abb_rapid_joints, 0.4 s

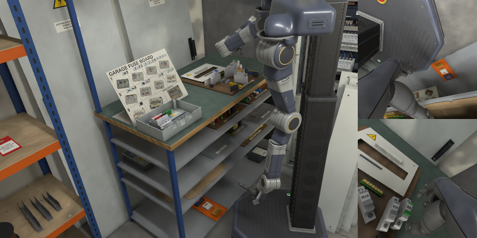R joints 39 61 75 82 -22 -93 -79, 258 -667 978, 0 0 -100, 85 -53 0, 39, tips 15 10 124, 15 83 126, 6 44 74, -10 40 66, -22 40 59. L joints 37 -10 2 17 70 -37 47, 171 92 513, 72 -58 -38, 49 5 87, 96, tips 15 12 123, 21 -106 124, 4 -106 125, -13 -107 122, -28 -104 102. Torso joints 661. Base. Camera 162 1231 1616, 23 -84 -50, -97 -21 -10
T_ROB_R: MoveAbsJ [39.2,61.0,75.5,82.2,-22.3,-92.9,-79.3], vmax, fine, tool0;
T_ROB_R: g_MoveTo 38.6;
T_ROB_R: Set_thumb [14.5,9.8,124.3];
T_ROB_R: Set_index [14.5,83.1,125.5];
T_ROB_R: Set_middle [6.4,43.7,74.2];
T_ROB_R: Set_ring [-9.7,40.5,65.6];
T_ROB_R: Set_little [-21.7,39.5,59.4];
T_ROB_L: MoveAbsJ [37.5,-9.8,2.2,17.3,70.1,-37.0,47.2], vmax, fine, tool0;
T_ROB_L: g_MoveTo 96.0;
T_ROB_L: Set_thumb [15.1,12.0,123.1];
T_ROB_L: Set_index [21.1,-105.7,124.2];
T_ROB_L: Set_middle [4.0,-106.2,125.3];
T_ROB_L: Set_ring [-12.5,-106.9,121.6];
T_ROB_L: Set_little [-28.1,-104.4,102.2];
Set_torso [660.7];
Set_base [0.0,0.0,0.0];

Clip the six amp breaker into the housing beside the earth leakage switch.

T_ROB_R: MoveAbsJ [38.9,60.1,76.0,82.1,-21.6,-92.3,-79.5], vmax, fine, tool0;
T_ROB_R: g_MoveTo 38.8;
T_ROB_R: Set_thumb [14.5,9.1,124.3];
T_ROB_R: Set_index [14.6,83.3,125.5];
T_ROB_R: Set_middle [6.4,43.7,74.3];
T_ROB_R: Set_ring [-9.7,40.5,65.7];
T_ROB_R: Set_little [-21.2,39.5,58.8];
